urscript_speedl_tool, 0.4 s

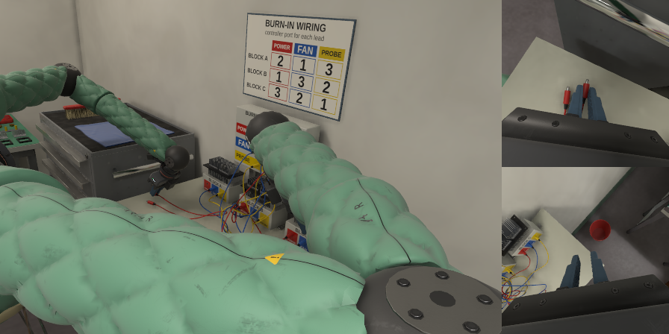R 133 387 635, 42 91 6, 13 0 -99, 20. L -323 639 1217, -47 82 32, 57 0 82, 11. Base. Camera 1476, 2 39 92, 100 -6 0

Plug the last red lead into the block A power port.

speedl(in_tool([0.000, 0.000, 0.000, 0.00, 0.00, 0.00]), a=5) # right
rq_move(208) # right
speedl(in_tool([-0.014, 0.069, -0.051, -0.57, 0.00, 0.80]), a=5) # left
rq_move(255) # left
set_base([0.000, 0.000, 0.000])
